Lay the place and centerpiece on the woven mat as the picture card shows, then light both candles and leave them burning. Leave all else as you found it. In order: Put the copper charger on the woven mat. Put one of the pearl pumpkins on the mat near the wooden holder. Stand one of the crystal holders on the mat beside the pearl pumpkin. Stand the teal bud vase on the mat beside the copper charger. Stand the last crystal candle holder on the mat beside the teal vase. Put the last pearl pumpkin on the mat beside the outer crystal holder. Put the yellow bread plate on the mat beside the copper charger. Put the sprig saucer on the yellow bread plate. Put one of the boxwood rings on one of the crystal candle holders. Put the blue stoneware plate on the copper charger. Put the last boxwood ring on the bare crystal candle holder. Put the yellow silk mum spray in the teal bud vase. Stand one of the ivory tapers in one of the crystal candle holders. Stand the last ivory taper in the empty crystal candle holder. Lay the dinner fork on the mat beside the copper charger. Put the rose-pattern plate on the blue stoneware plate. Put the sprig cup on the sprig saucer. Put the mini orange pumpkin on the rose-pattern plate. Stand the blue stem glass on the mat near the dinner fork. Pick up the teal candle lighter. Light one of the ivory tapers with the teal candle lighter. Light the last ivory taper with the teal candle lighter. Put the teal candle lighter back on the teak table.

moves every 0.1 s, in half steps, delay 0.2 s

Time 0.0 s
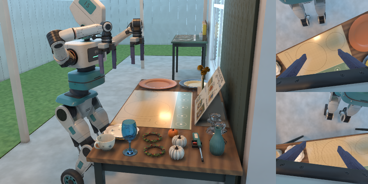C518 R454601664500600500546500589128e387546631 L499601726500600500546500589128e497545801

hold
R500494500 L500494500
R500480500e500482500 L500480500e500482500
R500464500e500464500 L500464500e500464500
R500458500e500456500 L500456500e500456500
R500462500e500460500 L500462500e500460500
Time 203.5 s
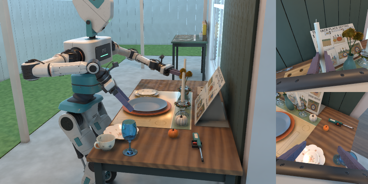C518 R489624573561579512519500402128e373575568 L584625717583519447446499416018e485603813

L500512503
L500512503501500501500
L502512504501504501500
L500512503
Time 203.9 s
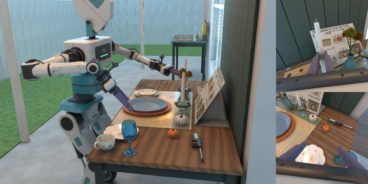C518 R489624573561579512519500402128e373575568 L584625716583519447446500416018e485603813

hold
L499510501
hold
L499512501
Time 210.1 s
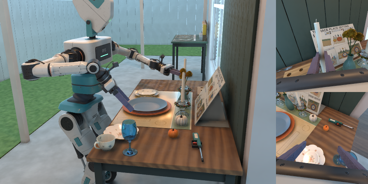C518 R489624573561579512519500402128e373575568 L584625717582520447447494415018e485601814

L503508511482500513500
L503508511485500513500
L502506507490500510500
L499506504
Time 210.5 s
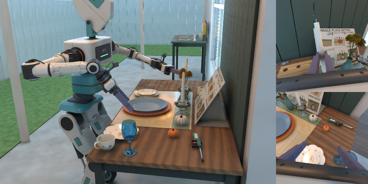C518 R489624573561579512519500402128e373575568 L586625720580520444448478417018e484600815

hold
L499506501500500503500
hold
hold
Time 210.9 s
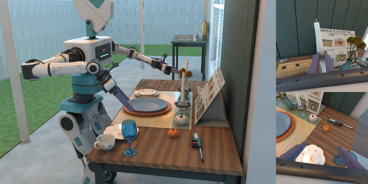C518 R489624573561579512519500402128e373575568 L586625721580520444449474418018e484600815

L501508501500500500500
L503512503501500499500
L506514506
L507516507504498498500
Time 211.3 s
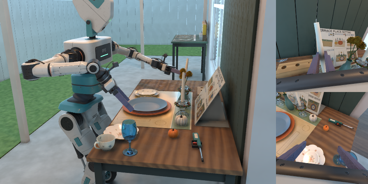C518 R489624573561579512519500402128e373575568 L586625721580520443449473419018e483601815

L504518504507498498500
L497514497507500498500
L494514497507500498500
L496516496507500498500
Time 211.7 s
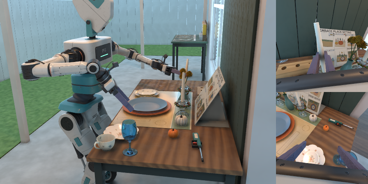C518 R489624573561579512519500402128e373575568 L587626721580519444448475418018e483602815

L496516496
hold
hold
L496516496508500500500
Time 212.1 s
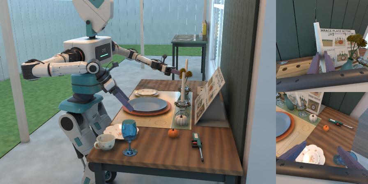C518 R489624573561579512519500402128e373575568 L586626720581518444448479417018e483603814

L491516492514500497500
L491518489517500494500
L491520489518500493500
L491522489517500494500
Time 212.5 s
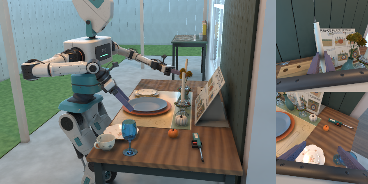C518 R489624573561579512519500402128e373575568 L586626719582519446448485416018e484602814

L491524489517502494500
L494534492513502498500
L496546496
L499552499504500504500
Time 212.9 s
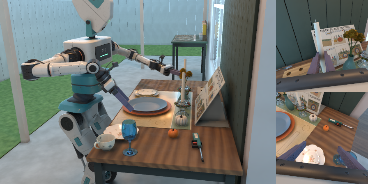C518 R489624573561579512519500402128e373575568 L584625717583518448447498415018e485603813

L497538500
L497528500
hold
hold
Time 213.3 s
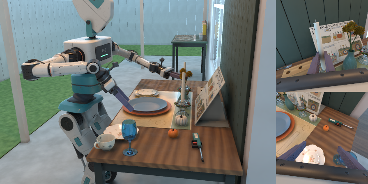C518 R489624573561579512519500402128e373575568 L584630717583519448447500415018e485606812

L497514500500500503500
L497504500500500503525
L497502500
hold
hold
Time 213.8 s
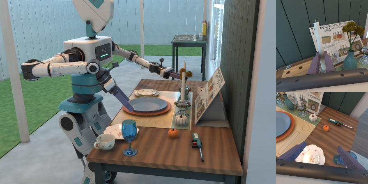C518 R489625573560579512519500402128e373575568 L584630717583519448447500415018e485606812

hold
hold
hold
hold
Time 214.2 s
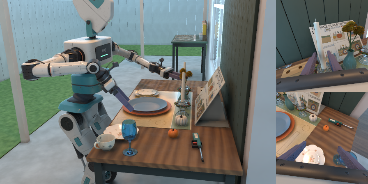C518 R489624573561579512519500402128e373575568 L583631717583520448447500415043e485605812

L485496510
L469490521
L462476522501498501500
L466460518500496503500
L480434509500496503500
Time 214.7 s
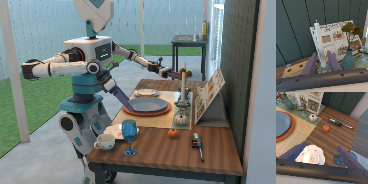C518 R489624573561579512519500402128e373575568 L579629720583520448447500415043e482600817

L492416500501496501500
L500408497
L504412498
L506432497
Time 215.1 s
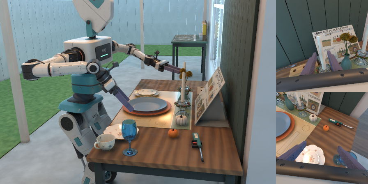C518 R489624573561579512519500402128e373575568 L575614721584522451450500413043e482589819

L504450496500502500500
L504452496
L507440498500504500500
L513428495500506500500
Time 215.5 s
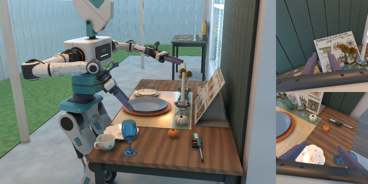C518 R489624573560579512519500402128e373575568 L576600720584522451449500414043e483586819

L517422494500508500500
L517438494499510501500
L515460495499510501500
L510482498500506500500
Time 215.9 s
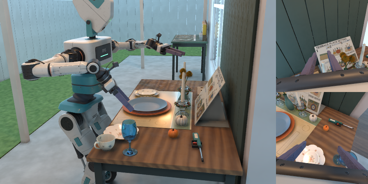C518 R489624573561579512519500402128e373575568 L579584719581522447445500416043e486584818

L503494500
hold
hold
L500502500
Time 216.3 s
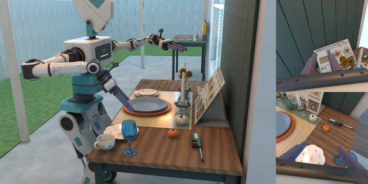C518 R489624573561579512519500402128e373575568 L581580719579523443442499419043e486584818

B500500496
B500500490
B500500482
B500500474
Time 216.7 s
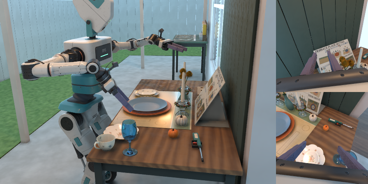C518 R487624572561579511517500402128e371575568 L581580717579523442441499419043e488584817

R499500499 L500500497 B500500467
B500500460
B500500454
B500500448
